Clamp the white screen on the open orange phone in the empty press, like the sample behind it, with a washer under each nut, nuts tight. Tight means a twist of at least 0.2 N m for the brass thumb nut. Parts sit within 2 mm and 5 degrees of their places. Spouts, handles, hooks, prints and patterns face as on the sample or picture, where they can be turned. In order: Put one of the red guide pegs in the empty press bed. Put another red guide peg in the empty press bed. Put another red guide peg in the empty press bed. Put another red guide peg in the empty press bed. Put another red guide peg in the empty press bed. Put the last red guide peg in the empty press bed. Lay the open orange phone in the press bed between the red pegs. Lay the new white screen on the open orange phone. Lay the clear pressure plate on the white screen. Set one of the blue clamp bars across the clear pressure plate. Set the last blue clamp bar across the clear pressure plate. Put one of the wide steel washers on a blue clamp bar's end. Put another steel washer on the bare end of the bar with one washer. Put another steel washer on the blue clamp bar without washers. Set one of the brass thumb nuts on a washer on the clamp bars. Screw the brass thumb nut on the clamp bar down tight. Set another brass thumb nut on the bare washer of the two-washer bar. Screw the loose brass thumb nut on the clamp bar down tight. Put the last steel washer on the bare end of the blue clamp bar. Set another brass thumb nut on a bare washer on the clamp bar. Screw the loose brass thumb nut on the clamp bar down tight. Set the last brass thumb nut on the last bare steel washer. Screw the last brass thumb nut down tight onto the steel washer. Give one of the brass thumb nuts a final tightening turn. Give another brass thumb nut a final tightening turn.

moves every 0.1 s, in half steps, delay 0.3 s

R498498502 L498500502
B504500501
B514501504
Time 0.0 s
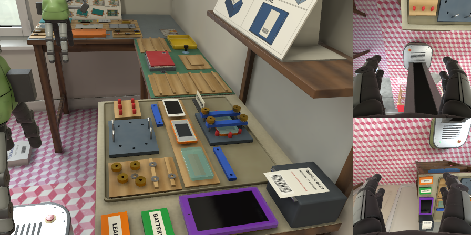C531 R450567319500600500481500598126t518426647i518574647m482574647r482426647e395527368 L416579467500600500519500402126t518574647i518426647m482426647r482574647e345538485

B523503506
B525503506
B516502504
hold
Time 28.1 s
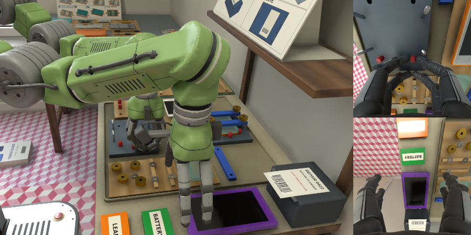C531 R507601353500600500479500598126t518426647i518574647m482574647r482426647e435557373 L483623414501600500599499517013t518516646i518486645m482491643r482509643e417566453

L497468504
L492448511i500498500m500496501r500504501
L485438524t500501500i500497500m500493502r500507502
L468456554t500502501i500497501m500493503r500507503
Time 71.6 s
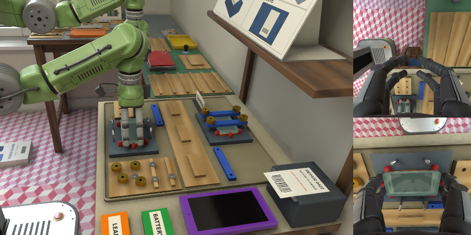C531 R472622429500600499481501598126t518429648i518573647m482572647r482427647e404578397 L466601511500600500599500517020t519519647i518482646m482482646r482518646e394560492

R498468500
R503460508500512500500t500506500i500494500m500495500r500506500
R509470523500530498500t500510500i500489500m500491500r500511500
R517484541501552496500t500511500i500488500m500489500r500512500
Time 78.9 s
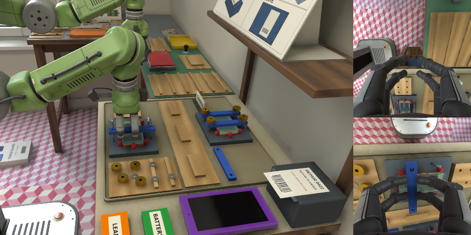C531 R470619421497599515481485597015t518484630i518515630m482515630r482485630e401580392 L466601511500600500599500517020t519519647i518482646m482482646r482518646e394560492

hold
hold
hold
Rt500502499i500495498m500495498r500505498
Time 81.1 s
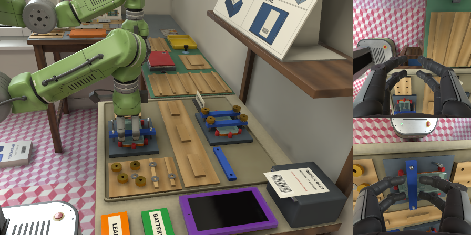C531 R471618421498599515484485598025t518480631i518520630m482521630r482480630e401580393 L466600511500600500599500517020t519519647i518482646m482482646r482518646e394560492

R599500473494566503500t500501499i500497499m500497499r500503499
R599500471494568501500t500499501i500501501m500501501r500499501e580484505
R597500471496570499500e574476502
R597498471496570499500m500502501
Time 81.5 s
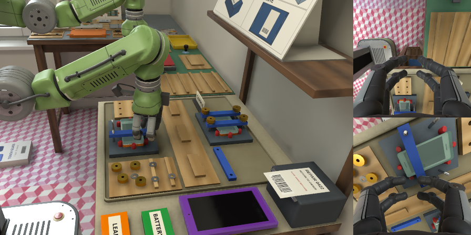C531 R487617417500599512521489597019t518482630i518518630m482518630r482482630e413578394 L466601511500600500599500517020t519519647i518482646m482482646r482518646e394560492

R599500471496570497500
R601512471496570497500
R599528473499570496500
R595540472499568496500
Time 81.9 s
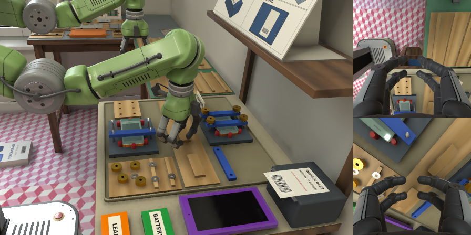C531 R508617411503600507565493576021t518482631i518518631m482518631r482482630e430573395 L466600511500600500599499517020t519519647i518482646m482482646r482518646e394560492

R588546474499562494500
R563530482499546494500
R536512491501528494500
R515500496501512496500
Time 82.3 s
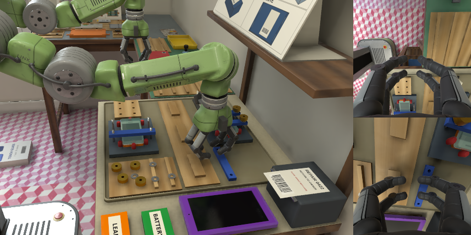C531 R531625404506600503595494532021t518481631i518518631m482519631r482482630e450563395 L466601511500600500599500517020t519519647i518482646m482482646r482518646e394560492

hold
hold
hold
R496506501
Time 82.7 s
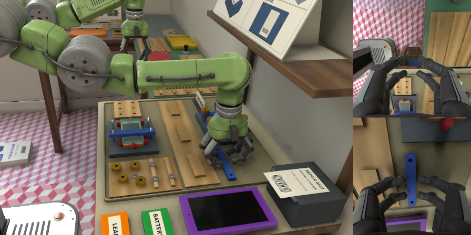C531 R536626403508600502598492520021t518481631i518518631m482519631r482482630e454559395 L466600511500600500599500517020t519519647i518482646m482482646r482518646e394560492

R496512501t500504500i500497500m500497500r500503500
R496516499t500502499i500498499m500498499r500501499
R498512500t500504498i500495498m500495498r500505498
Rt500499500i500499500m500499500r500501500
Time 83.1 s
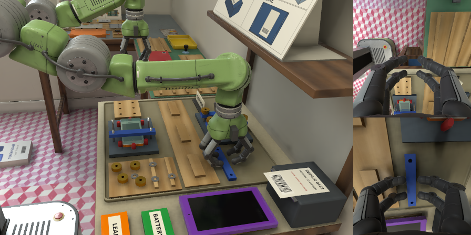C531 R536627403508600502598492520021t518482631i518518631m482519631r482482630e454559395 L466600511500600500599500517020t519519647i518482646m482482646r482518646e394560492

Rt500502499i500496499m500497499r500504499
Rm500496499r500504499
hold
hold
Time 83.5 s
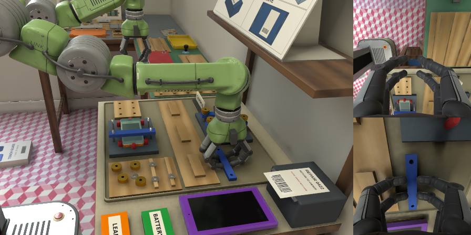C531 R536629403509600502598491520016t518484630i518516630m482516630r482484630e454559395 L466600511500600500599500517020t519519647i518482646m482482646r482518646e394560492

Ri500496499r500504498
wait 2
R490478503498488500500
R483458506498474500500
R472458512494448499500t500502499i500496498r500504498
R459470519492422501500t500503499i500495498m500495498r500505498
R450482524490408501500i500494497m500495497r500506497
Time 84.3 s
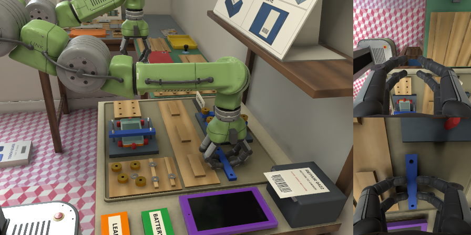C531 R536628403509600502597491522015t518484630i518515630m482515630r482485630e453560395 L466601511500600500599500517020t519519647i518482646m482482646r482518646e394560492

R452486524490404501500t500504498m500494497r500507497
R452488524490402503500i500493496m500493497
R452488526490402503500t500505497i500492495m500492496r500509496
R450490524490402503500i500491495
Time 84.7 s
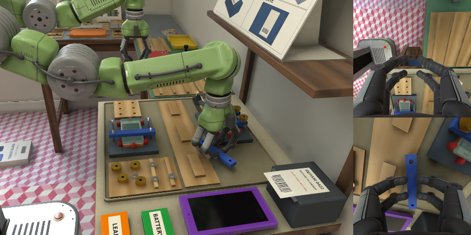C531 R529621407509600501575493566014t518485630i518515630m482515630r482485630e447565396 L466600511500600500599500517020t519519647i518482646m482482646r482518646e394560492

R450490524489402505500r500509495
R450488524491402505500
R452488524491402505500
R452488524491400505500
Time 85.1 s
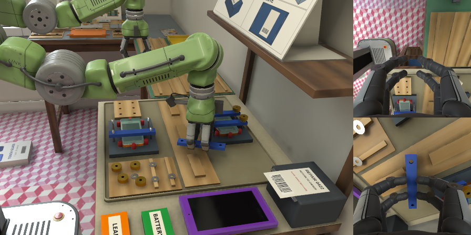C531 R518619412508600499507501600014t518485630i518515630m482515630r482485630e437570399 L466601511500600500599500517020t519519647i518482646m482482646r482518646e394560492

R452490524491400505500
R450490524493402505500
R450490524493402505500
R452488524493402505500
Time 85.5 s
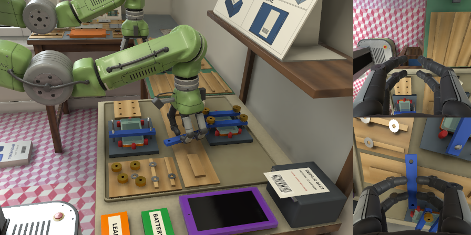C531 R509617417506600497448505585014t518485630i518515630m482515630r482485630e432570400 L466600511500600500599500517020t519519647i518482646m482482646r482518646e394560492

R452488524493402507500
R452490524493402507500
R450490524493402507500
R451490522493402507500
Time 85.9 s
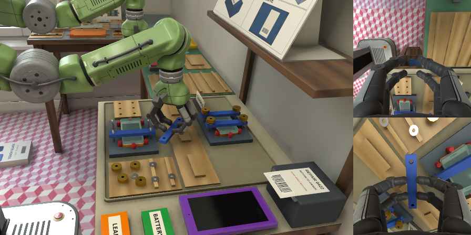C531 R500615422505600496405506531014t518485630i518515630m482515630r482485630e424570401 L466600511500600500599500517020t519519647i518482646m482482646r482518646e394560492

R451488522493402507500
R452488524495402507500
R452490524495402509500
R452490524495402509500
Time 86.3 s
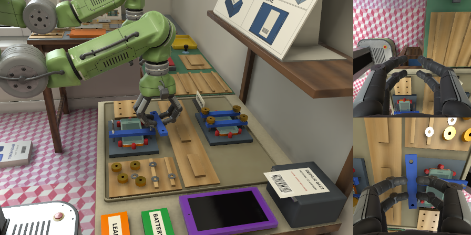C531 R490613426504600494407502463014t518485630i518515630m482515630r482485630e417568401 L466601511500600500599500517020t519519647i518482646m482482646r482518646e394560492

R453494522495404509500
R453510522497404510500e472482498 Le502502500
R455526520497410510500
R466524516497434508500
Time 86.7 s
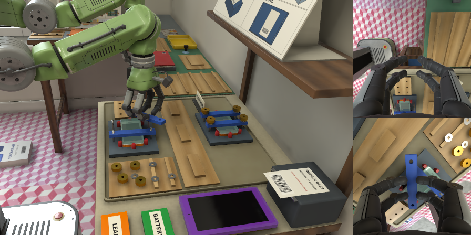C531 R480611431503600493453495412014t518485630i518515630m482515630r482485630e411564401 L466601511500600500599500517020t519519647i518482646m482482646r482518646e394560492

R479512509499460504500e492510501
R492502503500482502500e498510500
Re502506500
hold
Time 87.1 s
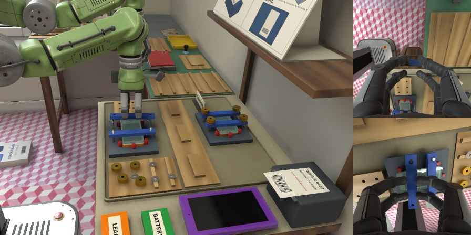C531 R472615435502600491512491401014t518485630i518515630m482515630r482485630e405562401 L466601511500600500599500517020t519519647i518482646m482482646r482518646e394561492

R498498500
hold
R498496498504500501500
R498496498506500501500
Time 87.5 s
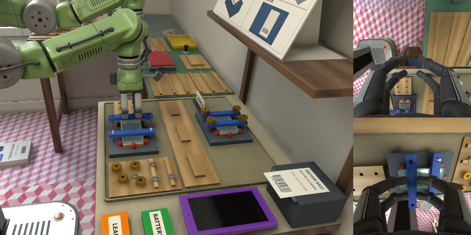C531 R471616436501600491520491402014t518485630i518515630m482515630r482485630e405563401 L466600511500600500599500517020t519519647i518482646m482482646r482518646e395561492

R499498496504502499500
R496500497504502499500
R496502497502500500500
R498506498
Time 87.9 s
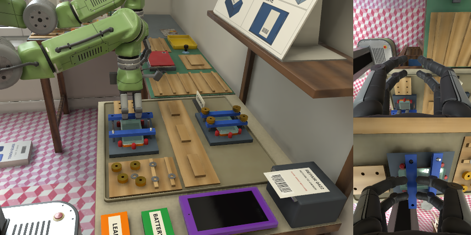C531 R471615436501600493520493402014t518485630i518515630m482515630r482485630e405563400 L466601511500600500599500517020t519519647i518482646m482482646r482518646e395561492

R500512500
R498516500
R498516500
R498514500
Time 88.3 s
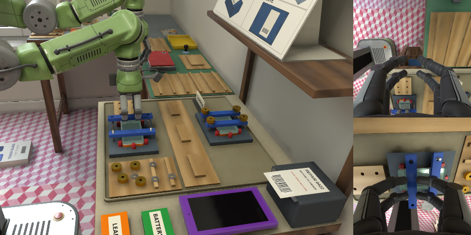C531 R471616436501600494520494402014t518485630i518515630m482515630r482485630e404564400 L466600511500600500599500517020t519519647i518482646m482482646r482518646e395561492

R498510498
R498506498
hold
hold
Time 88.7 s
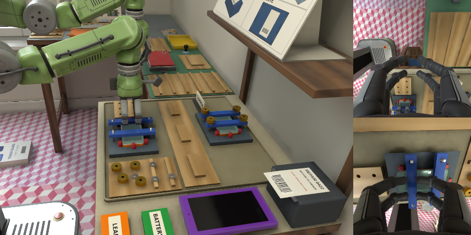C531 R471620436501600494520494402014t518485630i518515630m482515630r482485630e404565400 L466600511500600500599500517020t519519647i518482646m482482646r482518646e395561492

R498498500t500504498i500493496m500494497r500507496
Rt500501500i500498499m500498499r500503499
R498496500t500499500i500501500m500501500r500499500
Rt500498500
Rt500497500i500503500m500503500r500497500
Rt500495500i500505500m500505500r500495500
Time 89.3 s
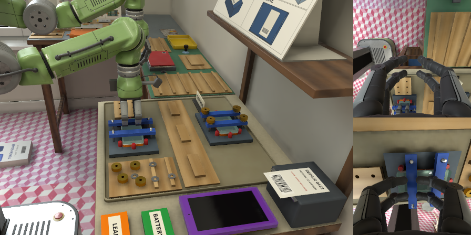C531 R471620436501600494520494402014t518485630i518515630m482515630r482485630e404566400 L466601511500600500599500517020t519519647i518482646m482482646r482518646e395561492

hold
hold
R504476484502512500500m500502501r500499501
R513456465504526501500
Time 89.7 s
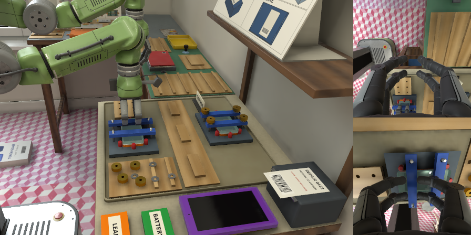C531 R471620436501600494520494402020t518481630i518518630m482518630r482482630e404566400 L466600511500600500599500517020t519519647i518482646m482482646r482518646e395561492

R527454435506548501500
R536464414506564501500
R531478421504558501500
R519492448502538502500
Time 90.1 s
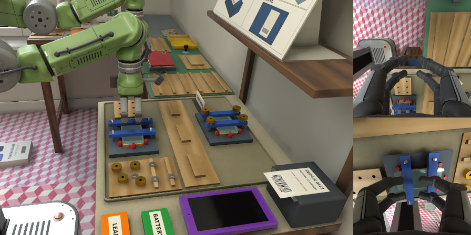C531 R472615433501600496511496401025t518479630i518520630m482521631r482479631e404564399 L466601511500600500599500517020t519519647i518482646m482482646r482518646e395561492

R507500477500518502500
R501500494500506500500
R498500500
hold
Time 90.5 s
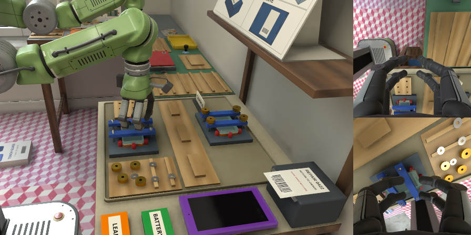C531 R478611418499600500474499403026t518479630i518520630m482521631r482479631e407563395 L466600511500600500599500517020t519519647i518482646m482482646r482518646e395561492

Rt500500501i500501501r500499500
Rt500494507i500507507m500506506r500493506
Rt500480515i500523516m500522515r500477515
Rt500461516i500541516m500541516r500459516
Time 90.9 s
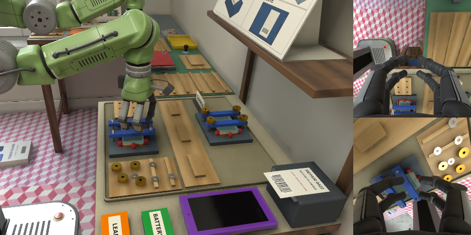C531 R478611418499600500471499404026t518479630i518520630m482521631r482479631e407563395 L466600511500600500599500517020t519519647i518482646m482482646r482518646e394561492

Rt500457509i500545509m500545509r500456509
Ri500531501
Rt500484498i500515498m500515498r500485498
hold
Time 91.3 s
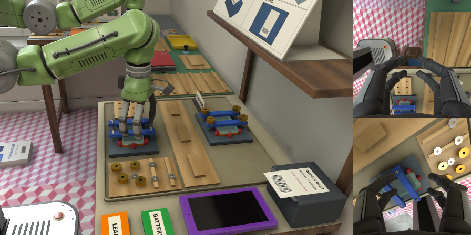C531 R478611418499600500472499404085t518449648i518551648m482551648r482449648e407563395 L466601511500600500599500517020t519519647i518482646m482482646r482518646e395561492

hold
R501500492500506500500t500505500i500498500m500498500r500502500
R507502481502516500500t500512500i500492500m500492500r500508500
R518506458504532503500t500512500i500489500m500489500r500512500
R527510435503548505500t500510500i500490500m500489500r500511500
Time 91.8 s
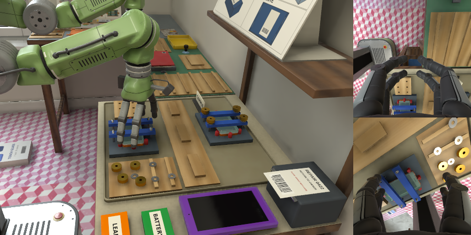C531 R478611418499600500472499404126t518426647i518574647m482574647r482427647e407563395 L466600511500600500599500517020t519519647i518482646m482482646r482518646e395561492

R530520425503556505500t500506499i500490499m500490499r500511499
R528526431503552505500t500505500i500490500m500490500r500511500
R518532454502536502500t500504500i500490500m500489500r500511500
R507534477500518500500t500506500i500489500m500488500r500512500
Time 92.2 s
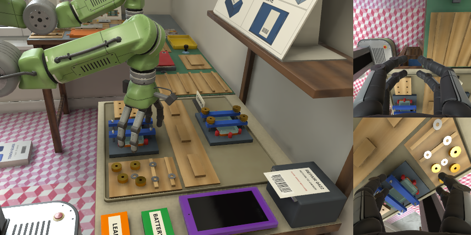C531 R483613408496600502448500415105t518440647i518561647m482561647r482440647e411565392 L466600511500600500599500517020t519519647i518482646m482482646r482518646e395561492

R501522492t500507500i500489500m500489500r500512500
R498508498t500508500i500489500m500489500r500512500
Rt500508500i500489500m500488500r500512500
Rt500508500i500488500m500488500r500512500
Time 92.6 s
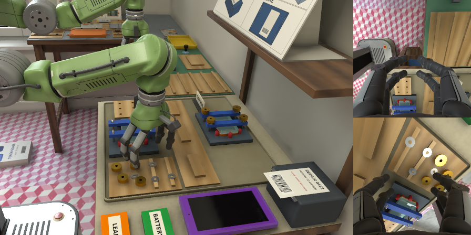C531 R486619400495600505430500428089t518446647i518550647m482549647r482451647e413568390 L466600511500600500599500517020t519519647i518482646m482482646r482518646e394561492

Rt500508500i500488500m500488500r500512500
Rt500509500i500488500m500488500r500512500
Rt500512500i500487500m500487500r500512500
Rt500512500i500487500m500487500r500512500
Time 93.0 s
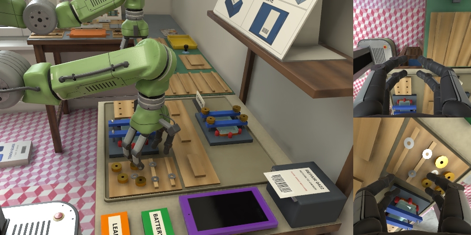C531 R486620399496600505430500428065t518456647i518537647m482536647r482466647e413568390 L466600511500600500599500517020t519519647i518482646m482482646r482518646e394561492

Rt500512500i500488500m500494500r500505500
Rt500512500i500494500m500494500r500506500
Rt500512500i500496500m500496500
Rt500502499i500495498m500494498r500506498
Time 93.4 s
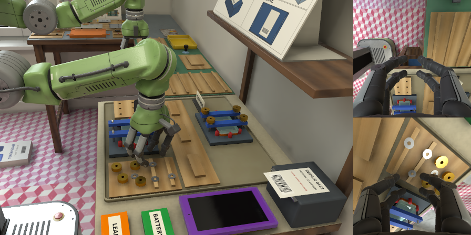C531 R486620399496600505430500428037t518469647i518522647m482521647r482480647e413568390 L466600511500600500599500517020t519519647i518482646m482482646r482518646e394561492

Rt500504498i500489496m500489496r500510496
Rt500501500i500499500m500499500r500501500
R498500500500502500500t500505499i500497499m500496499r500503499
R498506500t500507499i500494498m500494498r500506498
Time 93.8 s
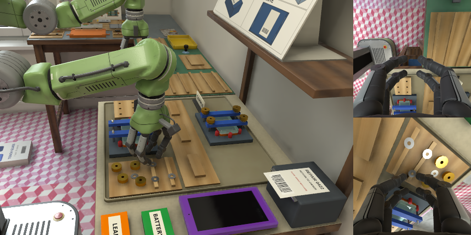C531 R486620399496600505430500428017t518481646i518514646m482514646r482487646e413568390 L466600511500600500599500517020t519519647i518482646m482482646r482518646e394561492

R498510500t500501501i500504501m500504501r500496501
R498510500t500499501i500503501m500503501r500497501
R498508498t500498501i500507502m500507502r500493502
hold
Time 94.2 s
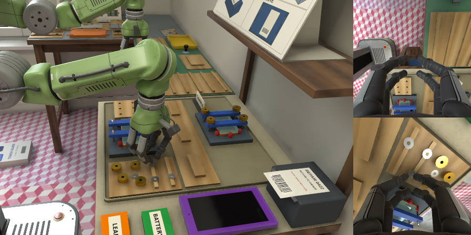C531 R486621400496600505430500429007t518486645i518509645m482509645r482491644e413569390 L466600511500600500599500517020t519519647i518482646m482482646r482518646e394561492

hold
Rt500502501i500500502m500498501r500502501
Rt500504501i500497501m500496501r500503501
Rt500505500m500495500r500504500
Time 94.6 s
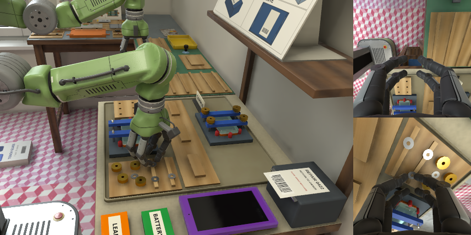C531 R486622399496600505430500429011t518485646i518512645m482513646r482487646e413569390 L466600511500600500599500517020t519519647i518482646m482482646r482518646e394561492

Rt500506500i500495500m500494500r500505500
Rt500506500i500495500m500494500r500505500
Rt500505500i500495500m500494500r500505500
Rt500502499i500498499m500498499r500501499
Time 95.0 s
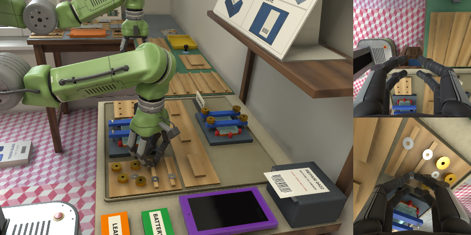C531 R486622399496600504430500429007t518489647i518511647m482511647r482488647e413569390 L466600511500600500599500517020t519519647i518482646m482482646r482518646e395561492

Rt500505497i500493497m500494497r500505497
Rt500507496i500490495m500492495r500508496
hold
Rm500493497
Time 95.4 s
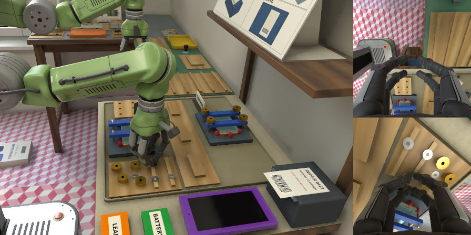C531 R486622399496600504430500429002t518492647i518510647m482506647r482492647e413569390 L466600511500600500599500517020t519519647i518482646m482482646r482518646e395561492

hold
hold
R498492502
R497480508
R494458527
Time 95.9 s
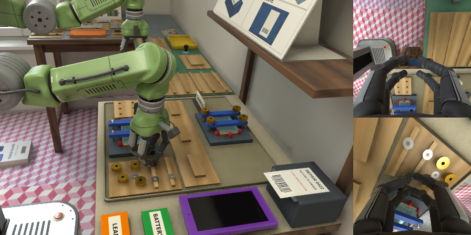C531 R486622399496600504430500429002t518492647i518510647m482505646r482493646e413569390 L466600511500600500599500517020t519519647i518482646m482482646r482518646e395561492

R491444551
R488450575
R488468589
R487488593
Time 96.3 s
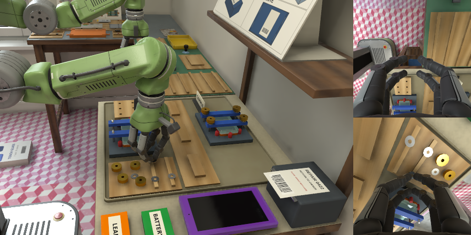C531 R486618402496600505430500429002t518492647i518510647m482505646r482493646e413568391 L466601511500600500599500517020t519519647i518482646m482482646r482518646e395561492

R488500585
R490504559
R493502533
R496500514
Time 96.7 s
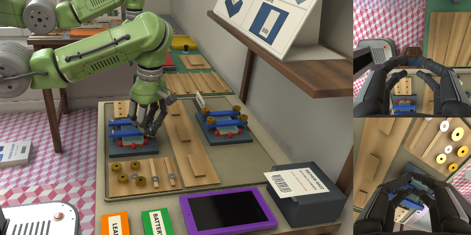C531 R484611419496600504430500429002t518492647i518510647m482505646r482493646e414565396 L466600511500600500599500517020t519519647i518482646m482482646r482518646e394561492

hold
hold
hold
hold
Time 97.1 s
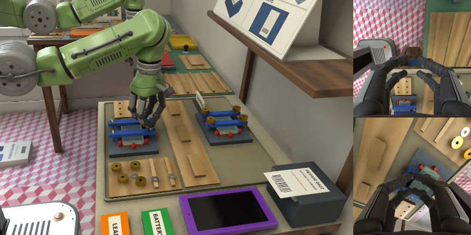C531 R483612428496600504430500429002t518492647i518510647m482505646r482493646e415566399 L466601511500600500599500517020t519519647i518482646m482482646r482518646e394561492

hold
R500502498
R500504498
hold
R498506500
